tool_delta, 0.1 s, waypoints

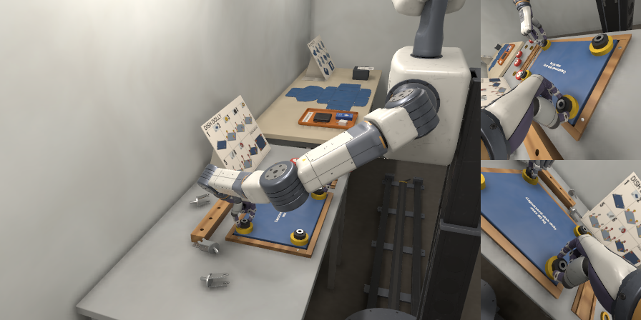R 266 793 1344, -1 100 0, -99 -1 13, 15, tips 13 27 123, 18 69 125, 7 45 62, -10 42 56, -22 41 51. L -18 793 1150, 0 100 1, -80 0 -60, 18, tips 14 -25 124, 14 -71 125, 7 -45 63, -10 -42 57, -22 -41 51. Base. Camera 847, -2 44 90, 100 4 0

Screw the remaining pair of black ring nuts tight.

R499498500500500501486t513532487i502468487m500500500r500501500l500500500 L498499500500500502486t505467487i507535486m500500500r499499499l500499499 B500500500
